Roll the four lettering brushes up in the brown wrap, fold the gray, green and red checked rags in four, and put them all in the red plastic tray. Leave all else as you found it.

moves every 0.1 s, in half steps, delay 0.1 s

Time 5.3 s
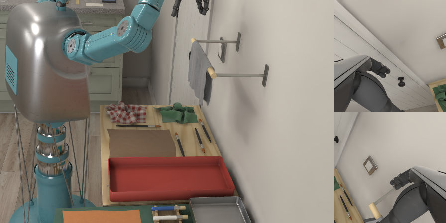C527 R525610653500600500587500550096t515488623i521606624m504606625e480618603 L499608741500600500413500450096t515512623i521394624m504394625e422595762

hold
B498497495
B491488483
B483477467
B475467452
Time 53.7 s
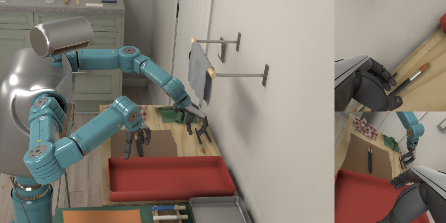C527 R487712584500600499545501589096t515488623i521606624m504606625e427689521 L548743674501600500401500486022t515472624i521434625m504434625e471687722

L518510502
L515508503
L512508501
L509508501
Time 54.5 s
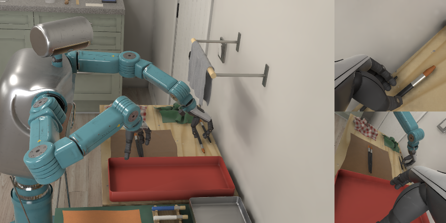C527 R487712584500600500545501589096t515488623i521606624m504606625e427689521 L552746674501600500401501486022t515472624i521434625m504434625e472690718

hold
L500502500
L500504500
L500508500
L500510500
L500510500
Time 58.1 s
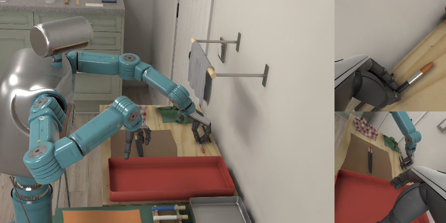C527 R487711584500600500545501589096t515488623i521606624m504606625e427689521 L552751674501600500401501486005t515464625i521444625m504443626e472693718

L500502500
hold
L502504501
hold
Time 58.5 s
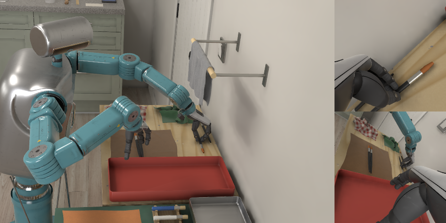C527 R487711584500600500545501589096t515488623i521606624m504606625e427689521 L552751674501600500401501486004t515463625i521444625m505444626e472692718

L500504500
hold
hold
L500500500
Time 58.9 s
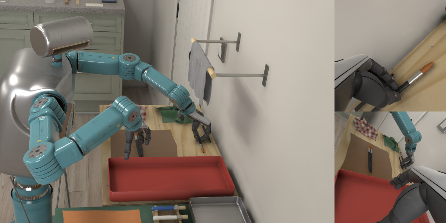C527 R487711584500600500545501589096t515488623i521606624m504606625e427689521 L552751674501600500401501486004t515463625i521445625m505444626e472692718

L500496500
L498490499
L497484501
L497482501m500501499
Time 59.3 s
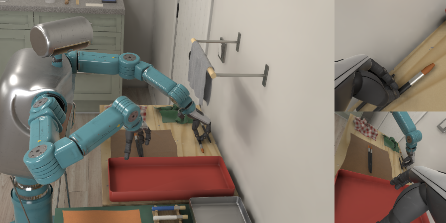C527 R487712584500600500545501589096t515488623i521606624m504606625e427689521 L552749674501600500401501486000t516458623i521446624m505447624e472691719

L497482501t500496499i500502500m499500500
L498490499t500502501i500499501m499500501
Lt500499501i500502501m500502501
Li500503501
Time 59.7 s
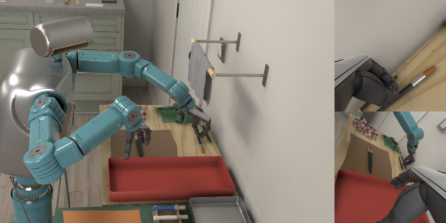C527 R487711584500600500545501589096t515488623i521606624m504606625e427689521 L551746674501600500401501486000t515458624i521445625m504448625e472690719

Li500504500m500502500
L501498496t500496499i500503499
L500494486t500493498i499505498m500503499
L501492477t500495499i499502499m500502500
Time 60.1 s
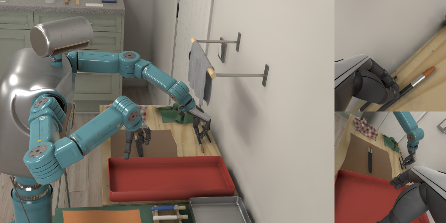C527 R487711584500600500545501589096t515488623i521606624m504606625e427689521 L552746673501600500401501486000t515458624i521448626m504449625e472690718

L503490471499502502500
L502492475i500503499e502510472
L500496486t501497499i500503499m500501499e501512484
hold
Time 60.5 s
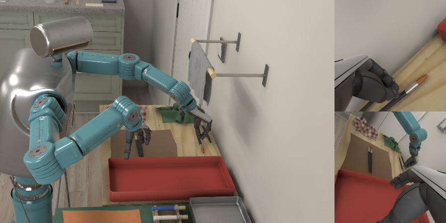C527 R487711584500600500545501589096t515488623i521606624m504606625e426688521 L552744668500600500401500487000t515457625i521447626m504450626e472691713

hold
Lt500496499
Li500502499
Lt500505501i500492502m501505495
Lt500519503i499474503m502512481
Lt498537502i497460501m502511462
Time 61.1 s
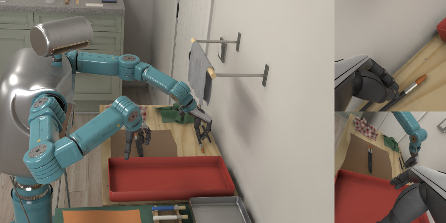C527 R487712584500600500545501589096t515488623i521606624m504606625e426688521 L552744668500600500401500487000t515462626i521439628m505455619e472691713

Lt498543499i496461498m502504459
Lt501536497i495472496m501496469
Lt502524496i497484496
Lt502513497
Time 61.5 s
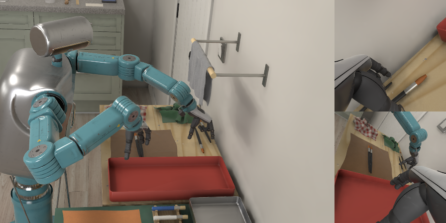C527 R487712584500600500545501589096t515488623i521606624m504606625e426688521 L552744668500600500401500487063t515506625i516398625m507458576e472691713

Lm500499498
Lt500496501i499506501
Lt500489501i499513501
Li499515498
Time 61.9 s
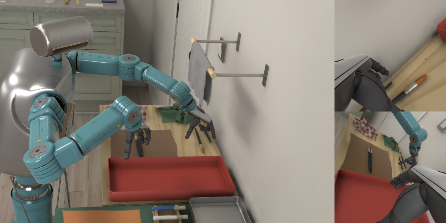C527 R487712584500600500545501589096t515488623i521606624m504606625e426688521 L552744668500600500401500487062t516507624i515402625m507457574e472691713

Lt500489499i500512493
Lt500491495i500512486
Lt499489489i501512485
Lt500488483i501511489
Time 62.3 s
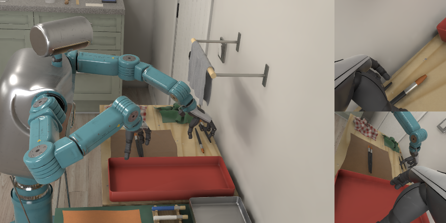C527 R487712584500600500545501589096t515488623i521606624m504606625e426688521 L552744668500600500401500487039t516493620i515420613m507457574e472691713

Lt500490486i501510495
Lt501489492i501509499
Lt501490497i501505500
Lt502489499i501505500
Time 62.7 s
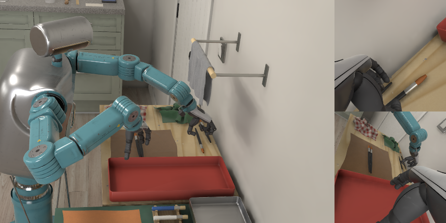C527 R487712584500600500545501589096t515488623i521606624m504606625e426688521 L552744668500600500401500487020t516479607i517431608m507457574e472691713

Lt500500499i500501499
Lt500500499i501503498m500500497
Lt500502500i500502500m500499500
Lt500497500i500501501
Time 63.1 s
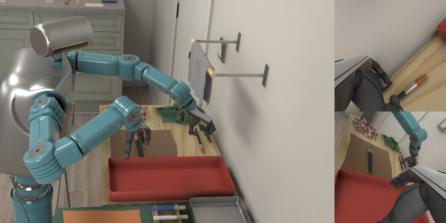C527 R487712584500600500545501589096t515488623i521606624m504606625e426688521 L552744668500600500401500487016t517477606i518434607m507457573e472691713

Lt501496500
Lt500498500m500500501
Lt500499499i500503499m500500499
Lt500498500i500501500m500501500
L503502499t500499500i500502499
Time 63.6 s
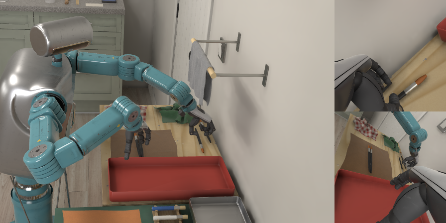C527 R487712584500600500545501589096t515488623i521606624m504606625e426688521 L552744668500600500401500487012t517473606i518436607m507456574e472691713

Lt500499500i500499500m500500501
L501504498502500501500t500499500
L500504500
L502504501
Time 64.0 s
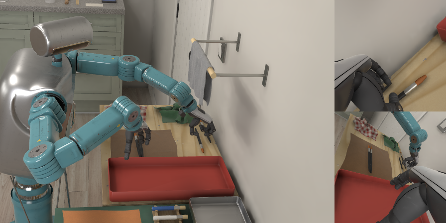C527 R487712584500600500545501589096t515488623i521606624m504606625e426688521 L552745668500600500401500487011t517472606i518435607m507456575e472692712

L503504502
L503506499
L501506498
L500506500
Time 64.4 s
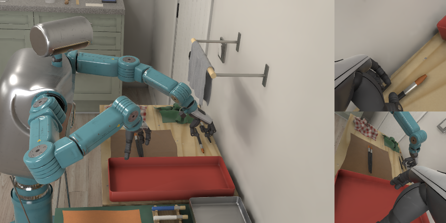C527 R487712584500600500545501589096t515488623i521606624m504606625e426688521 L553746668500600500401500487011t517471606i518435607m507456575e471692711

L500506500
L502506501
L502506501
L500506500
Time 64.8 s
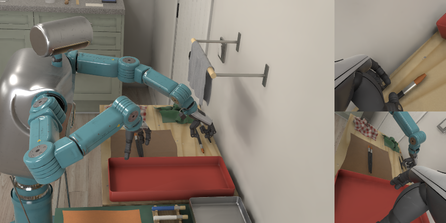C527 R487712584500600500545501589096t515488623i521606624m504606625e426688521 L553747668500600500401500487011t517471606i518435607m507456575e471693711

L500506500
L501506498
L500506500
L500506500
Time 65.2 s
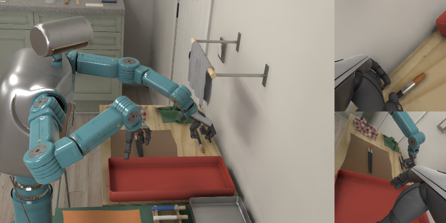C527 R487712584500600500545501589096t515488623i521606624m504606625e426688521 L553748668500600500401500487011t517471606i518435607m507456575e471694710

L502506501
hold
L500504500
L500504500
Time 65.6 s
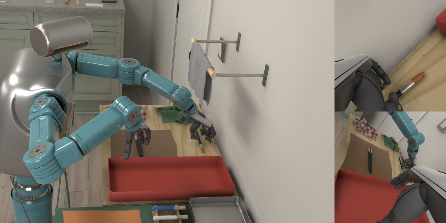C527 R487712584500600500545501589096t515488623i521606624m504606625e426688521 L553749668500600500401500487011t517471606i518435607m507456575e471695710

L500506500
hold
L500502500
L502502501
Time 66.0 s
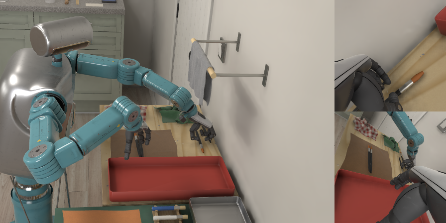C527 R487712584500600500545501589096t515488623i521606624m504606625e426688521 L553750668500600500401500487011t517471606i518435607m507456575e471695710

hold
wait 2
L500502500
L500504500
L498506499
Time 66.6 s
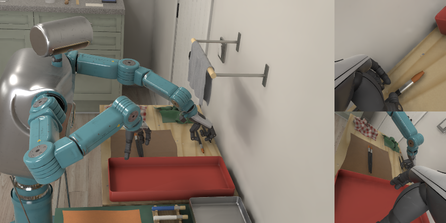C527 R487712584500600500545501589096t515488623i521606624m504606625e426688521 L553751668500600500401500487011t517471606i518435607m507456575e471695710

L498508499
L499512502
L499512502500498500500
L500512500
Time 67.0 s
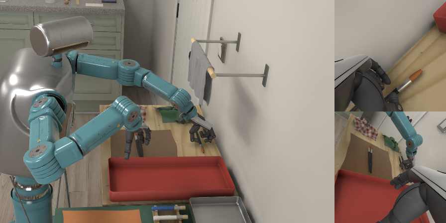C527 R487712584500600500545501589096t515488623i521606624m504606625e426688521 L553753668500600500401500487011t517471606i518435607m507456575e471697710

L498512499
L498512499
L498512499
L500510500e498514503
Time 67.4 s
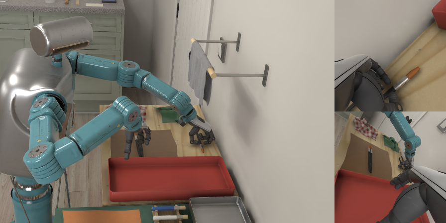C527 R487712584500600500545501589096t515488623i521606624m504606625e426688521 L553755668500600500401500486011t517471606i518435607m507456575e471698709

L500508500
L499508502
L500500500
Li499499502
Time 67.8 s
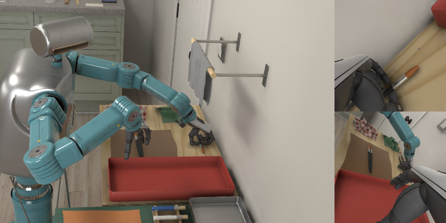C527 R487711584500600500545501589096t515488623i521606624m504606625e427689521 L553756668500600500401500486011t517471606i518435607m507456575e471699710

hold
hold
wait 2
Lt500496500i500504500
Li501505500
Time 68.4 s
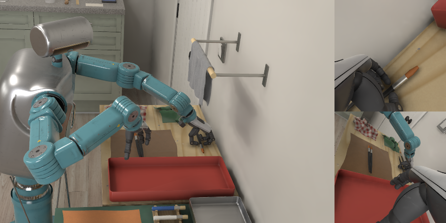C527 R487711584500600500545501589096t515488623i521606624m504606625e427689521 L553756668500600500401500486010t517471606i517435608m507456575e471699710

hold
Lt500497500i500505500
Li500505500
hold
